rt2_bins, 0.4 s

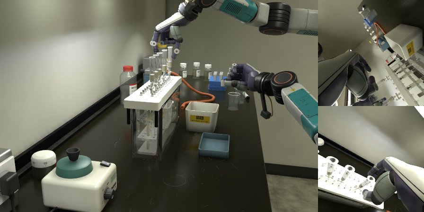R 716 15 285, 3 5 -100, 98 -20 2, 41, tips 14 19 122, 23 76 123, 6 76 123, -8 31 78, -18 32 70. L 540 -9 205, 100 -6 0, 6 100 0, 0, tips 17 -34 104, 19 -62 105, 7 -36 87, -9 -32 78, -18 -32 70. Camera 497 1061 441, 21 -93 -29, -97 -22 1

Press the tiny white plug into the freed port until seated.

0 127 125 128 128 128 127 141 128 128 128 128 128 128 128 128 128 128 128 128 128 128 128 127 127 129 128 128 128 255 128 128 128 128 128 128 128 128 128 128 128 128 128 128 128
